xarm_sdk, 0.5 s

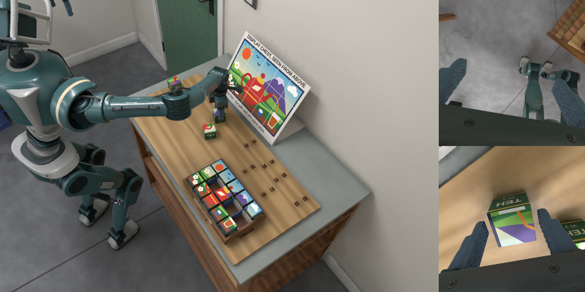R 505 -448 863, 0 0 -100, -64 -77 0, 64. L 414 358 1104, 0 0 -100, 0 -100 0, 110. Base. Camera -322 -1051 2011, 48 35 -81, 59 -81 0
right.set_servo_cartesian([504.8, -448.4, 863.4, -179.9, 0.2, -39.6])
right.set_gripper_position(495)
left.set_servo_cartesian([413.7, 358.1, 1104.2, 180.0, 0.0, 0.0])
left.set_gripper_position(850)
base.move(0.0, 0.0, 0.0)

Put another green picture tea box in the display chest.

right.set_servo_cartesian([504.6, -448.4, 863.2, -179.9, 0.1, -39.5])
right.set_gripper_position(333)
base.move(0.0, -0.2, 0.0)
